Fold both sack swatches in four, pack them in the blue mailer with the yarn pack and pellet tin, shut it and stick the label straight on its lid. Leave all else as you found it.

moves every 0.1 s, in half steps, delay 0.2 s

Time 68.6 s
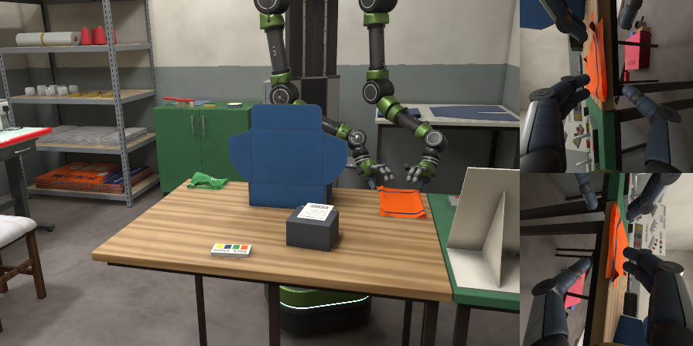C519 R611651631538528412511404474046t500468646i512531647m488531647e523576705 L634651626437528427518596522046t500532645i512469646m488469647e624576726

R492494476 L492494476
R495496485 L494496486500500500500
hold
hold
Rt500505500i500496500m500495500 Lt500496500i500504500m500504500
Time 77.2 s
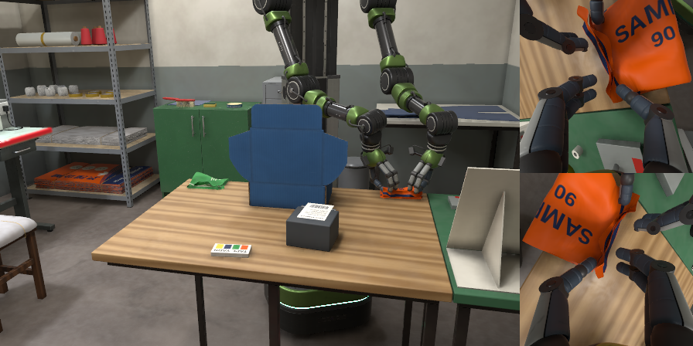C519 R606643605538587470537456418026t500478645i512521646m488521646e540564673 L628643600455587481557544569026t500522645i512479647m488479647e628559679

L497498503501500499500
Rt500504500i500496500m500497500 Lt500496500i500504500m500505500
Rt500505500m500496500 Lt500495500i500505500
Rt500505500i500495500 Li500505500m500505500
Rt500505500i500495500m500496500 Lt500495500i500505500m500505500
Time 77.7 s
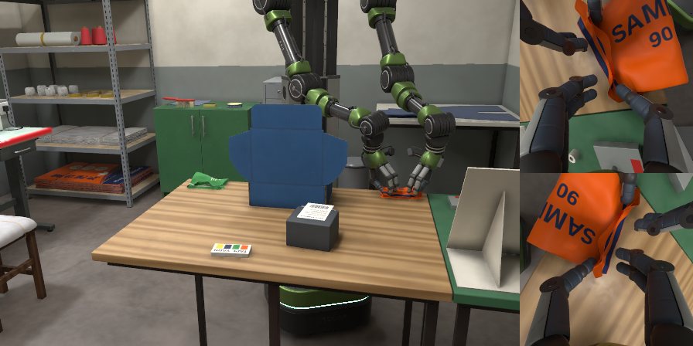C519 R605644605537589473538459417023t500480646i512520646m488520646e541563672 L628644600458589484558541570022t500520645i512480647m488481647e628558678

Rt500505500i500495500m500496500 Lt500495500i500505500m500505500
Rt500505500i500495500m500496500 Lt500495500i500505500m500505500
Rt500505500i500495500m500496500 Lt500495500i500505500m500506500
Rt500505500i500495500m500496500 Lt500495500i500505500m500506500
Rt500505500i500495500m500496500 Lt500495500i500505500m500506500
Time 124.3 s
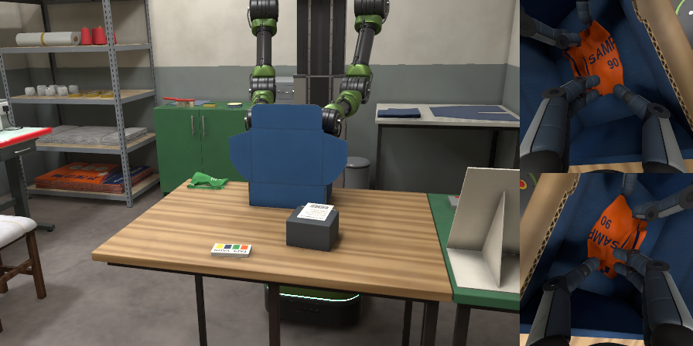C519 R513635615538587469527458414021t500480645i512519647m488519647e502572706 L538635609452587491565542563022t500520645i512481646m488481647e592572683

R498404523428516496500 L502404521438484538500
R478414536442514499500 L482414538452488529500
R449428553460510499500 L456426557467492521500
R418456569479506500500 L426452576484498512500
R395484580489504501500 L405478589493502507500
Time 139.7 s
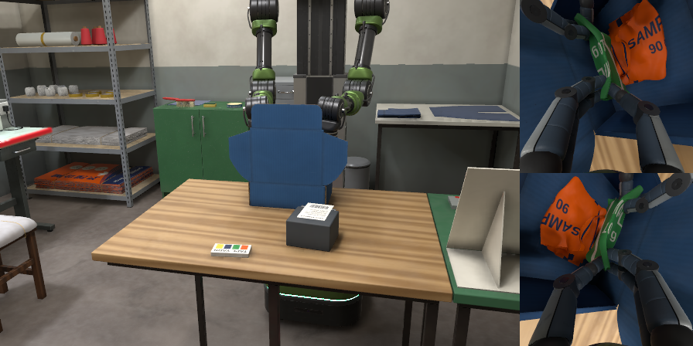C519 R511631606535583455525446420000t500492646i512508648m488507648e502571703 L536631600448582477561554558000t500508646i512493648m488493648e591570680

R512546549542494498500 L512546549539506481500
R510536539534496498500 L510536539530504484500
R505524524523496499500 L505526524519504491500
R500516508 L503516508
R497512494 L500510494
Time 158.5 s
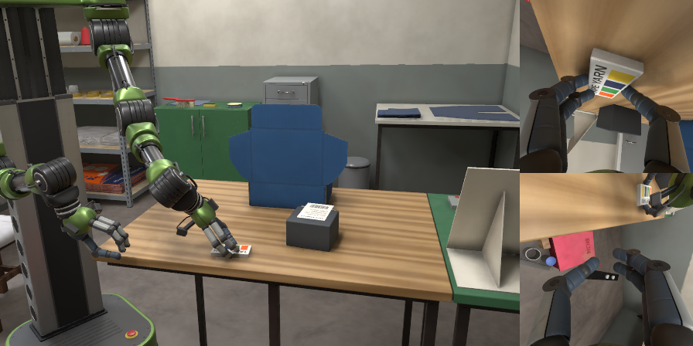C519 R409641495578561490560421484018t500482645i512517647m488517646e307607549 L479647509561579493498511599040t500530645i512469646m488477646e408571568

L500426503i500511498
L506402505
L533388508494500503500
L567386512490500505500
L597392518487500505500
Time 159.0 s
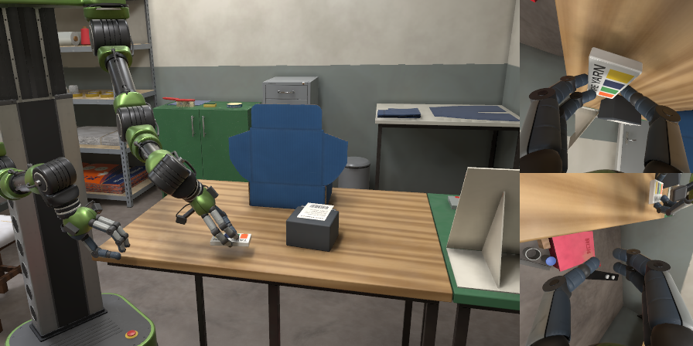C519 R409641495578561490560421484018t500482645i512517647m488517646e307607549 L479636509561579493498511599039t500529645i512468647m488478645e406575571

L613398524486502506500
L620404531486504503500
L622404535486504503500
L621408542486506501500
L620406547486506501500
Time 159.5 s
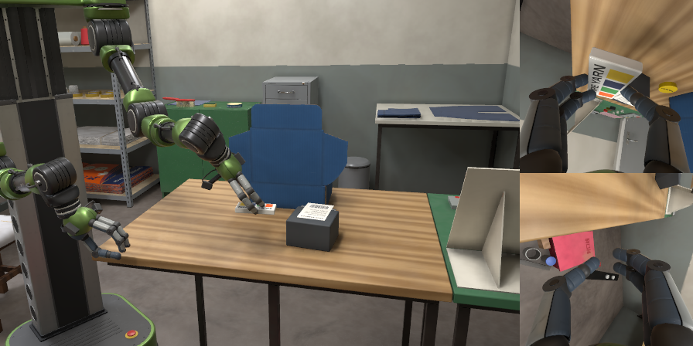C519 R409641495578561490560421484018t500482645i512517647m488517646e307607549 L500615513557580485499520598039t500529645i512468647m488478645e417571574

L616408554486506498500
L613408560487508496500
L611408566488508495500
L607408570490508493500
L604408576491508492500
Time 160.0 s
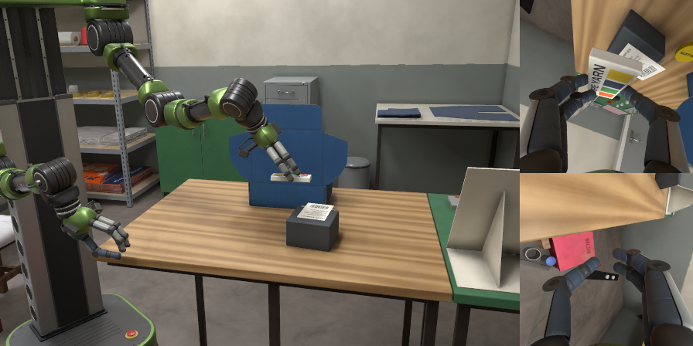C519 R409641496578561490560421484018t500482645i512517647m488517646e307607549 L521599521557579476503528596039t500529645i512468647m488478645e427566578

L600408580491510492500
L596410587494510492500
L594412590495510490500
L588414596497510489500
L584416604498512487500
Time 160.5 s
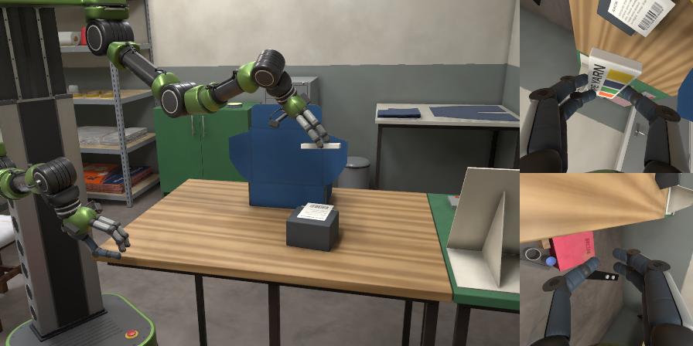C519 R409641496578561490560421484018t500482645i512517647m488517646e307607549 L541582535558575468510533594039t500529645i512468647m488478645e439560585

L577420611499514486500
L572422617501514484500
L565430624503516484500
L559440632506516484500
L546458639509518484500
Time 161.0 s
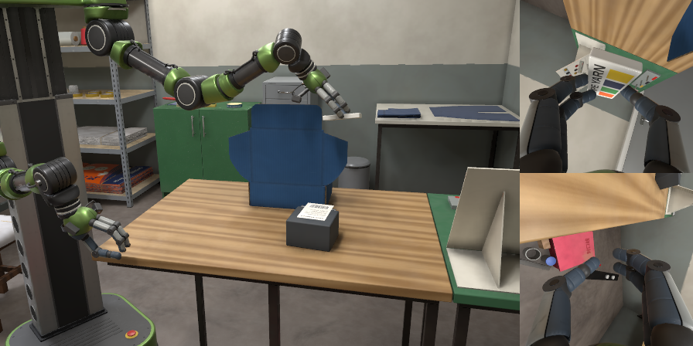C519 R410641496578561490560421484018t500482645i512517647m488517646e307607549 L559565558562569461522532592039t500529645i512468647m488478645e449556598

L534480644513520482500
L514514640516524485500
L494546632519524488500
L470580610520524493500
L452604589520522496500
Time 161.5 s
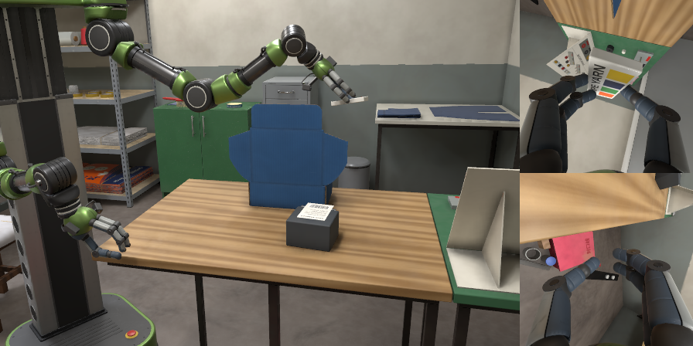C519 R410641496578561490560421484018t500482645i512517647m488517646e307607549 L565563584562566458538521590039t500529645i512468647m488478645e451563613

L439618564517520502500
L430626547516520503500
L424628533513518506500
L418628525512516508500t500494499i500513497
L414628517510514509500
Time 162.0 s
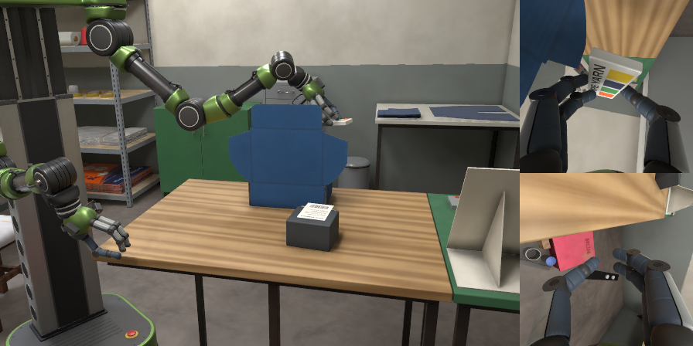C519 R410641496578561490560421484018t500482645i512517647m488517646e307607549 L556583597557571458549512586039t500529645i512468647m488478645e441578621

L411626514509512511500
L411626508506512511500
L415624507506512511500
L431618505
L451610504503506506500
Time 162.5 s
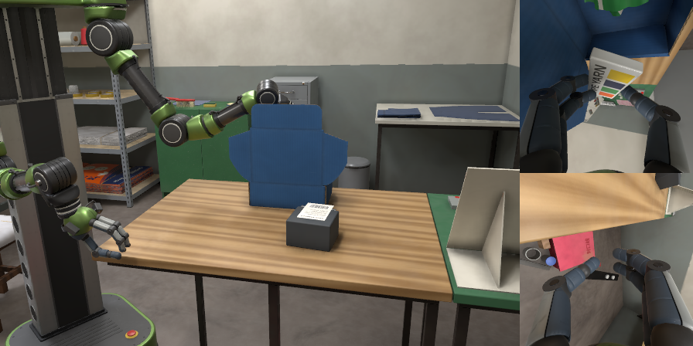C519 R410641496578561490560421484018t500482645i512517647m488517646e307607549 L540608600548577457556510582039t500530645i512469647m488478645e425592625

L472592501
L486572501
L493546499
hold
hold
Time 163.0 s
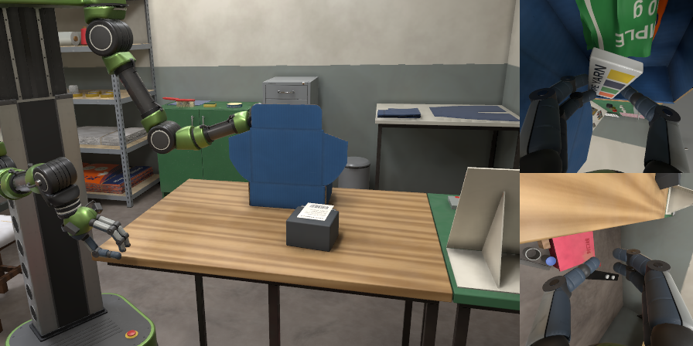C519 R410641496578561490560421484018t500482645i512517647m488517646e307607549 L533627600544579457559511580039t500530645i512469647m488478645e415599627

L497500500
hold
hold
hold
hold
L496496499
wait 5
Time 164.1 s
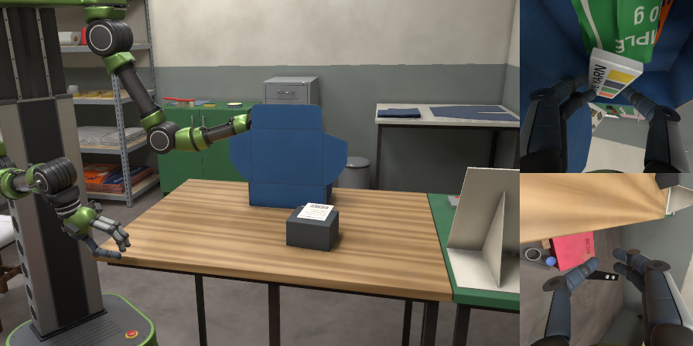C519 R410641496578561490560421484018t500482645i512517647m488517646e307607549 L532629600544579457559511580039t500530645i512469647m488478645e414599627

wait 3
L497514500
L497534500
L497554500
L497564500
L497560500
L496552502t500495500i500509498
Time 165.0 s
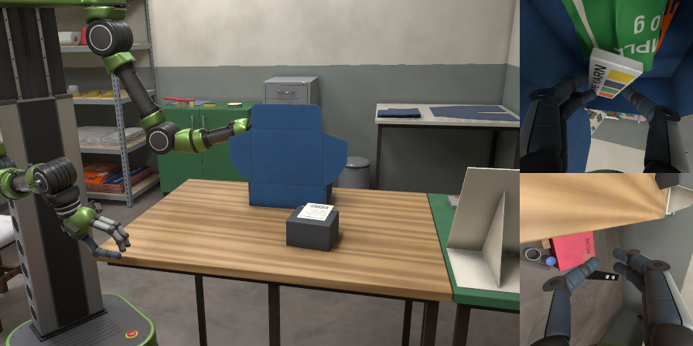C519 R410641496578561490560421484018t500482645i512517647m488517646e307607549 L532636600544579457559511580039t500530645i512469647m488478645e413599627

L496532502t500498500i500503500
L497516500500500500500t500501500i500499500m500499500
Lt500502499i500498500m500498500
Lt500503500i500497500m500496500
Lt500504500i500496500m500495500
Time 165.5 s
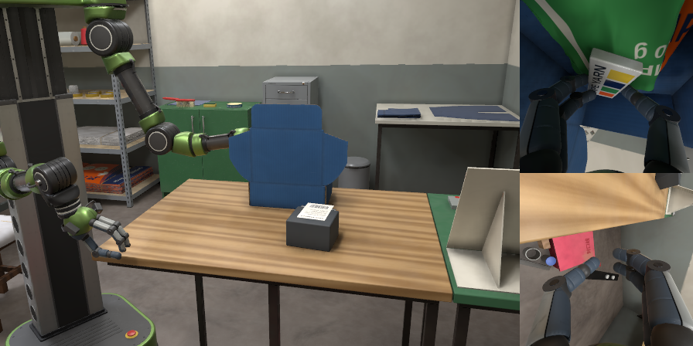C519 R410641496578561490560421484018t500482645i512517647m488517646e307607549 L532643600544579457559511580042t500531645i512467647m488478645e412600627

Lt500506500i500495500m500489501
Lt500504500i500498499m500489501
Lm500491501
Li500501500m500495501
hold
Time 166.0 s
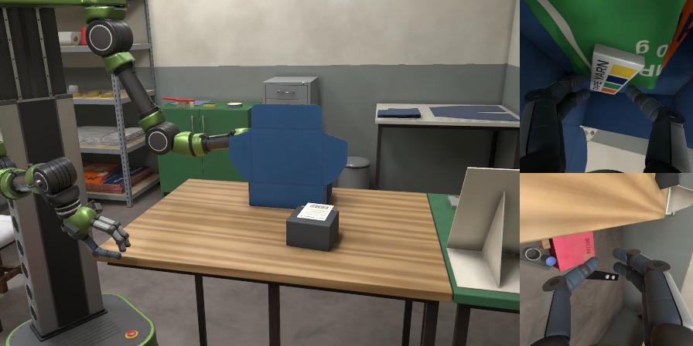C519 R410641496578561490560421484018t500482645i512517647m488517646e307607549 L532643600544579457559511580055t500537645i512463646m488466646e413600627

hold
L497478500
L497454500
L497422500
L499398501t500505501i500496500m500496500
L503374503t500509501i500491500m500491500
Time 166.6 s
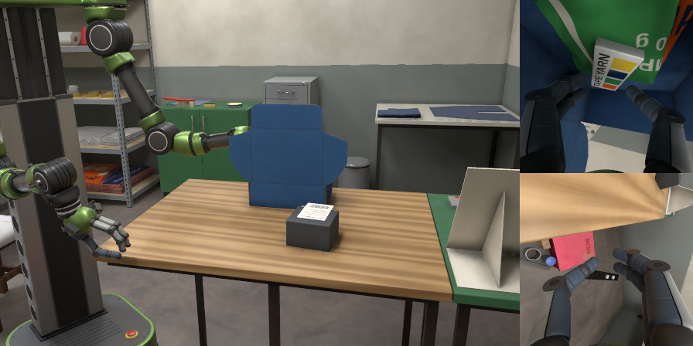C519 R410641496578561490560421484018t500482645i512517647m488517646e307607549 L532638600544579457559511580056t500537645i512464647m488464647e413599627

L510360507500498497500
L526356513500494492500
L542356522499492486500
L554358527499490480500
L559358527499490477500
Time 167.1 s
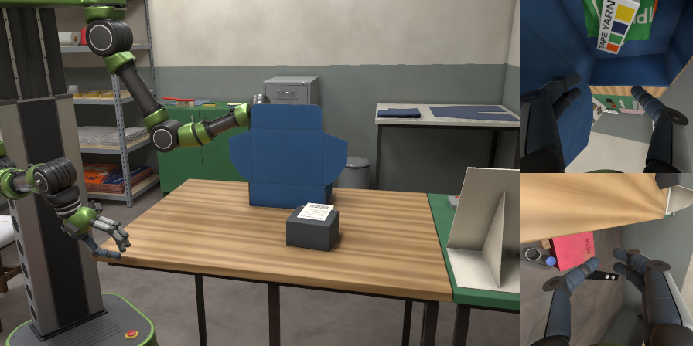C519 R410641496578561490560421484018t500482645i512517647m488517646e307607549 L535616601547578458558510581072t500545646i512456647m488456647e417597626

L558356523499490477500
L554356514500490476500
L548352506500492476500
L542350495500492476500
L534350477502496477500
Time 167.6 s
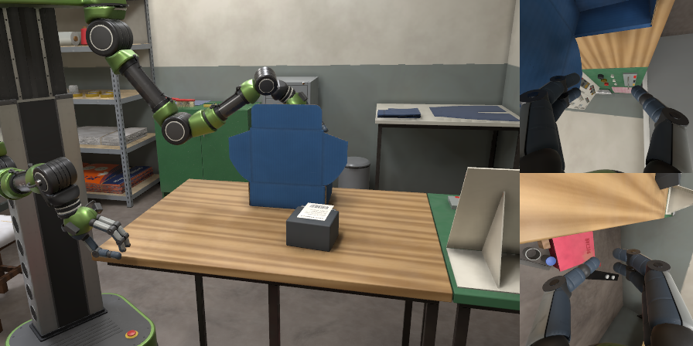C519 R410641496578561490560421484018t500482645i512517647m488517646e307607549 L548586606561569461553501585073t500546646i512455647m488455647e430589625

L526354459503498479500
L515366433506504481500
L503382411509508487500
L489412384512514492500
L477442368516518501500
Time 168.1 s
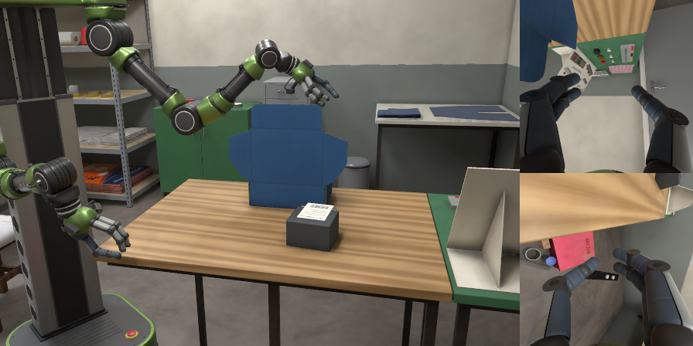C519 R410641496578561490560421484018t500482645i512517647m488517646e307607549 L553559597570561463552492585073t500546646i512455647m488455647e439580619

L468480357519522506500
L462510357522524512500
L459542363525526517500
L457564372529528521500
L456588387532530524500
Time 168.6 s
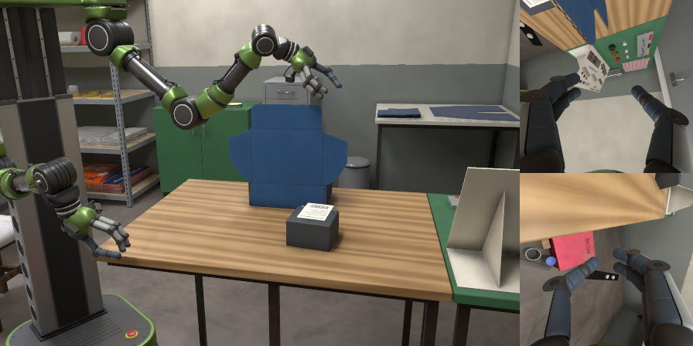C519 R410641496578561490560421484018t500482645i512517647m488517646e307607549 L549554574563567462562485577073t500546646i512455647m488455647e441574608

L459606403534530525500
L461620421534530528500
L464630438535528529500
L468640458537528531500
L471644476537526531500
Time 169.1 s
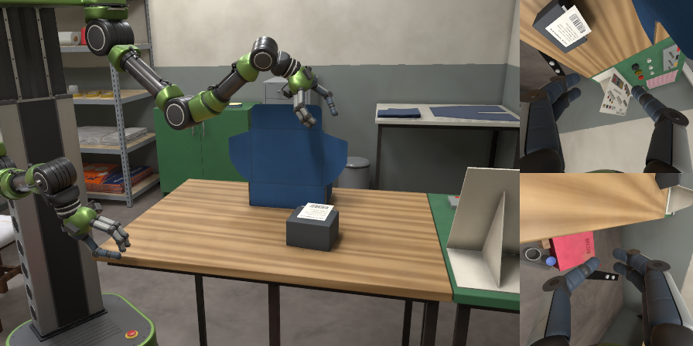C519 R409641496578561490560421484018t500482645i512517647m488517646e307607549 L541576553542586469580482558073t500546646i512455647m488455647e437572598

L473648494534526531500
L473648508533524530500
L473646521530524530500
L470642530530522530500
L469630537525520529500
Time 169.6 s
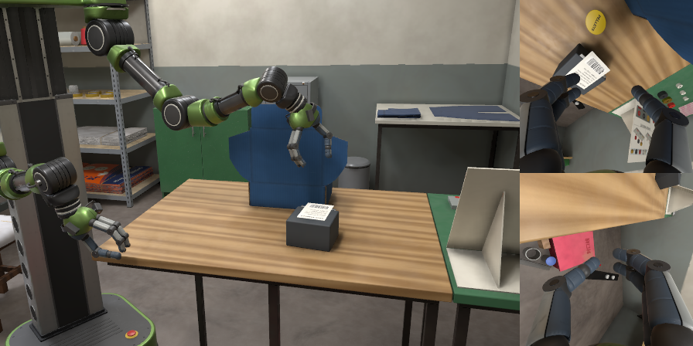C519 R409641496578561490560421484018t500482645i512517647m488517646e307607549 L535605551519597486591488540073t500546646i512455647m488455647e437572596

L471614538521516524500
L475590534515514519500
L479568527511510515500
L485540516508506510500
hold
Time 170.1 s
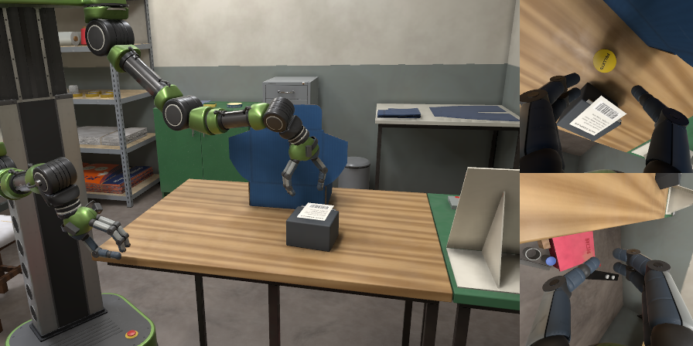C519 R410641496578561490560421484018t500482645i512517647m488517646e307607549 L530627558502600498596499528073t500546646i512455647m488455647e437573598

L494504503
L496500502
hold
hold
L497512503
L499526504t500497500i500503500m500503500
